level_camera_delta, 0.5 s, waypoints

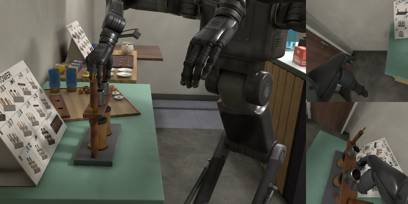R -163 316 1137, -1 100 0, -38 0 -92, 46, tips 15 15 124, 24 76 125, 7 76 125, -10 42 56, -22 41 51. L 121 184 753, 0 100 0, 69 0 72, 96, tips 15 12 123, 21 -106 124, 4 -106 125, -13 -107 122, -28 -104 102. Base. Camera 528, 1 31 95, 100 -4 0

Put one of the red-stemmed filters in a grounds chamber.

R462440515500500499504t500499500i500503500m500503500r500498509l502498507 L500500500500500500500 B500500500
